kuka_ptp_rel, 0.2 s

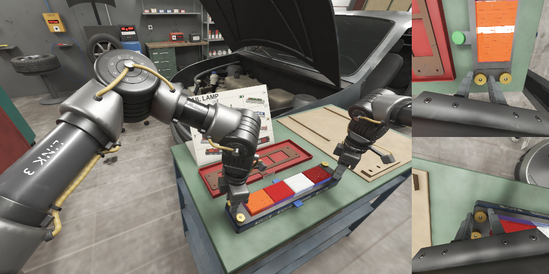R joints 106 30 -133 57 -68 30 61, 642 -430 64, 0 0 -100, -83 56 0, 34. L joints 110 -7 -114 95 -62 17 -62, 466 -32 65, 0 0 -100, -96 -28 0, 34. Torso joints 765. Base. Camera 137 10 557, 80 10 -59, 12 -99 0

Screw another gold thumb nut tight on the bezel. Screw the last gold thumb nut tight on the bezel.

R: PTP_REL {A1 0.14, A2 -0.15, A3 -0.57, A4 0.02, A5 0.44, A6 0.36, A7 -23.82}
L: PTP_REL {A1 -1.98, A2 0.69, A3 3.23, A4 -0.25, A5 -3.96, A6 -2.02, A7 23.14}
SET_torso({t1 -0.8})
